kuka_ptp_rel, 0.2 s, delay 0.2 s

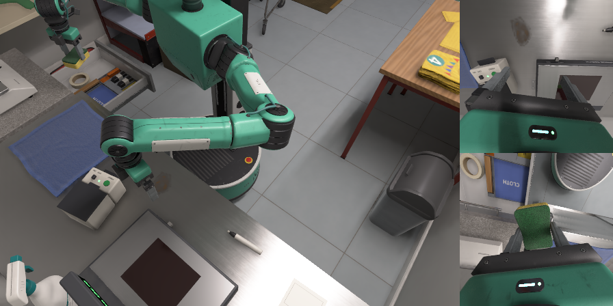R joints 106 66 -87 123 -75 101 -152, 450 -305 436, 0 0 -100, -52 86 0, 58. L joints 123 61 -107 93 -74 101 -149, 575 421 495, 0 0 -100, 0 100 0, 110. Torso joints 552. Base. Camera 659 889 1229, -37 -42 -83, -75 67 -1

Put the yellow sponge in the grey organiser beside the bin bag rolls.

R: PTP_REL {A1 -2.79, A2 7.09, A3 -0.98, A4 3.37, A5 -3.17, A6 -2.12, A7 -1.14}
R: GRIP(57.3)
L: PTP_REL {A1 -0.04, A2 -0.03, A3 -0.01, A4 -0.07, A5 0.00, A6 -0.02, A7 -0.05}
